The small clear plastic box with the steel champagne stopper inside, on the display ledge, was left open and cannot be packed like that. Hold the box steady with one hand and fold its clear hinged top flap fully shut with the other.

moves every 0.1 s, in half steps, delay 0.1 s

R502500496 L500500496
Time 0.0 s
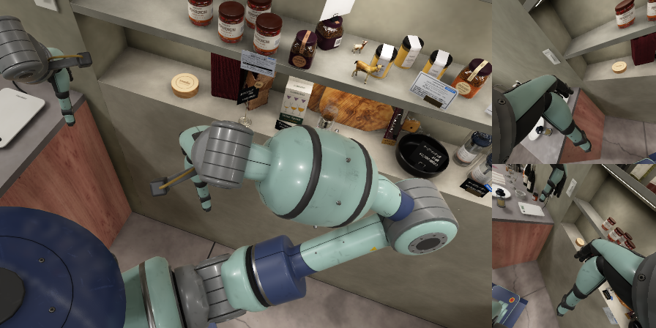C556 R488634329501600501468500595096t515488623i521606624m504606625r487607622e572620301 L422633370501600500532500405096t515512623i521394624m504394625r487393622e362612309

Lt507496501i500497499m500499500
Lt537474501i501491496m500491499r500496499
Lt558443487i503475486m500478495r499487495
Lt552417467i505469479m500461482r497472485
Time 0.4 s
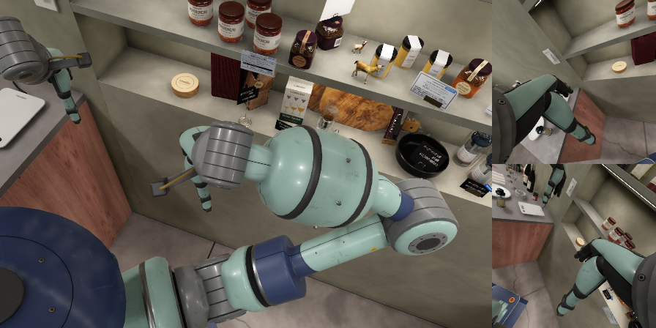C556 R488634329501600500468500595096t515488623i521606624m504606625r487607622e572620301 L422633370501600500532500405096t537500625i522390622m504389625r487391621e362612309

Lt513410453i505469475m500464479r495469480
Lt487436462m500480487
Li501497496m501492493r498491492
Lt487489495i500501501m501501501
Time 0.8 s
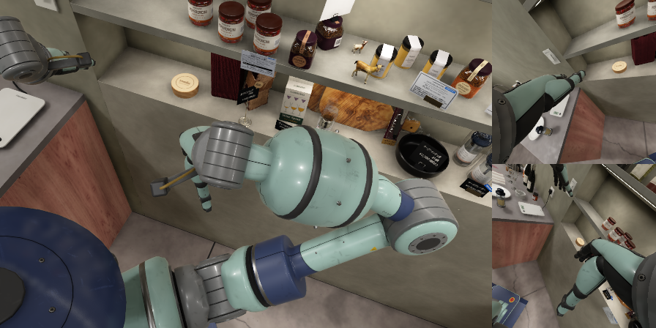C556 R488634329501600500468500595096t515488623i521606624m504606625r487607622e572620301 L422633370501600500532500405036t567404579i527356597m504351606r483359602e362612309

Lt493502506i501511511m500525515r501513510
Lt490511513i502517513m500581514r503556520
Lt483518516i503519514m501605474r506596494
Lt476518512i502520511m501581446r507589454
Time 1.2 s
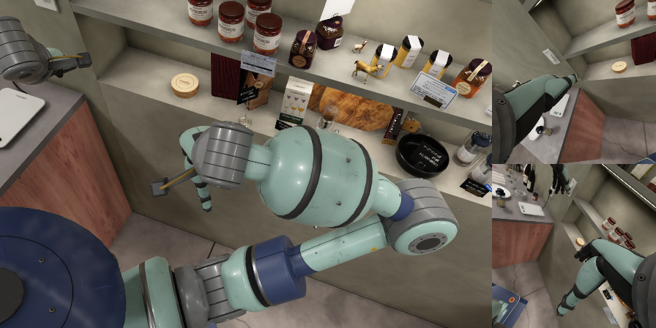C556 R488634329501600500468500595096t515488623i521606624m504606625r487607622e572620301 L422633370501600500532500405003t554406586i528373613m504403625r485392619e362612309

Lt481510505i501512505r503550439
Lt491506502i500506502r501511459
Lt498503500i500500499m500500493
Lt500501500i500498498m500499495r500499496
